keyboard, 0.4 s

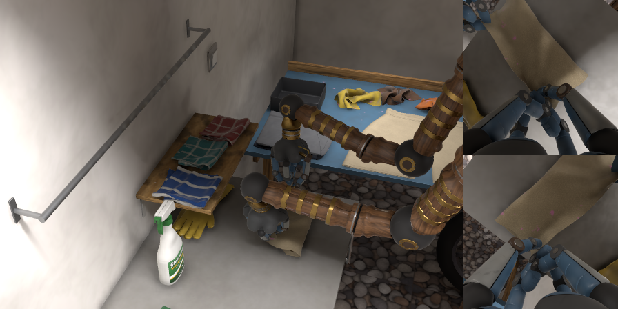R 181 1240 1508, 0 97 -25, -94 9 32, 0, tips 0 -9 178, -25 0 113, 0 7 176, 16 0 147. L 108 1242 1299, 20 91 36, 94 -8 -32, 0, tips 0 4 174, -25 0 113, 0 -14 180, 16 0 147. Base. Camera 2206, -1 59 81, 100 1 0

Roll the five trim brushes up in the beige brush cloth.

R> f2 l1 L> f2 k1
